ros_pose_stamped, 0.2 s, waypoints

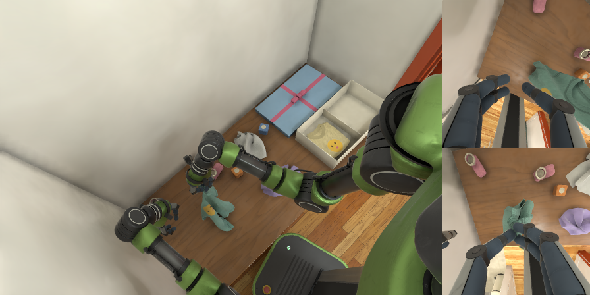R 522 -57 319, 3 9 -100, -26 -96 -9, 0, tips 0 -9 145, 12 3 147, -12 3 146. L 551 104 298, -12 3 -99, 16 -99 -4, 19, tips 0 18 144, 12 -19 146, -12 -18 146. Base. Camera 185 80 1257, 35 -29 -89, -83 -54 -15
right_pose: {position: {x: 0.5219, y: -0.0573, z: 0.3187}, orientation: {x: -0.990, y: 0.132, z: -0.007, w: 0.047}}
right_gripper: {position: 0.0000}
right_thumb: {thumb_x: 0.0000, thumb_y: -0.0093, thumb_z: 0.1451}
right_index: {index_x: 0.0115, index_y: 0.0034, index_z: 0.1470}
right_middle: {middle_x: -0.0115, middle_y: 0.0030, middle_z: 0.1460}
left_pose: {position: {x: 0.5505, y: 0.1037, z: 0.2980}, orientation: {x: -0.995, y: -0.079, z: 0.056, w: 0.018}}
left_gripper: {position: 0.0191}
left_thumb: {thumb_x: 0.0000, thumb_y: 0.0177, thumb_z: 0.1443}
left_index: {index_x: 0.0115, index_y: -0.0186, index_z: 0.1456}
left_middle: {middle_x: -0.0115, middle_y: -0.0183, middle_z: 0.1458}
base: {forward: 0.0000, left: 0.0000, turn_left: 0.000}

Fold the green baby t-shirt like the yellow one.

right_pose: {position: {x: 0.5537, y: -0.0534, z: 0.2891}, orientation: {x: -0.989, y: 0.141, z: -0.008, w: 0.033}}
right_thumb: {thumb_x: 0.0000, thumb_y: 0.0141, thumb_z: 0.1324}
right_index: {index_x: 0.0115, index_y: -0.0150, index_z: 0.1371}
right_middle: {middle_x: -0.0115, middle_y: -0.0137, middle_z: 0.1368}
left_pose: {position: {x: 0.5036, y: 0.1225, z: 0.2982}, orientation: {x: -0.990, y: -0.136, z: 0.025, w: 0.009}}
left_gripper: {position: 0.0234}
left_thumb: {thumb_x: 0.0000, thumb_y: 0.0213, thumb_z: 0.1450}
left_index: {index_x: 0.0115, index_y: -0.0203, index_z: 0.1464}
left_middle: {middle_x: -0.0115, middle_y: -0.0201, middle_z: 0.1465}
base: {forward: 0.0000, left: 0.0002, turn_left: 0.000}
